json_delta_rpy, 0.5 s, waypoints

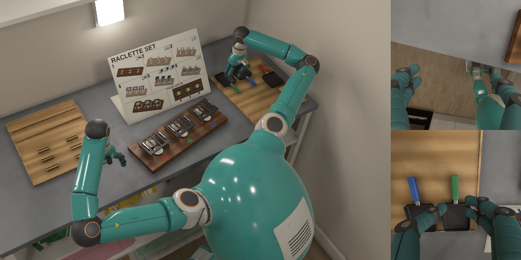R 438 -464 83, 0 0 -100, 23 97 0, 28, tips 0 -23 146, 12 22 147, -12 22 146. L 391 311 167, -2 -1 -100, -8 -100 2, 115, tips 0 67 145, 12 -66 146, -12 -65 146. Base. Camera -373 777 1431, 41 -50 -76, -74 -67 4

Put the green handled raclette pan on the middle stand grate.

{"right": {"position": {"x": -7.8, "y": 0.4, "z": -50.4}, "rotation": {"roll": 0.1, "pitch": -0.3, "yaw": -0.8}, "thumb": {"thumb_x": 0.0, "thumb_y": -0.6, "thumb_z": -0.1}, "index": {"index_x": 0.0, "index_y": 0.6, "index_z": -0.4}, "middle": {"middle_x": 0.0, "middle_y": 0.0, "middle_z": 0.3}}, "left": {"position": {"x": 0.2, "y": -0.5, "z": -0.1}, "rotation": {"roll": 0.1, "pitch": 0.0, "yaw": 0.0}, "thumb": {"thumb_x": 0.0, "thumb_y": -0.3, "thumb_z": 0.1}, "index": {"index_x": 0.0, "index_y": -0.2, "index_z": 0.0}, "middle": {"middle_x": 0.0, "middle_y": 0.1, "middle_z": 0.0}}, "base": {"forward": 0.1, "left": 0.0, "turn_left": 0.0}}
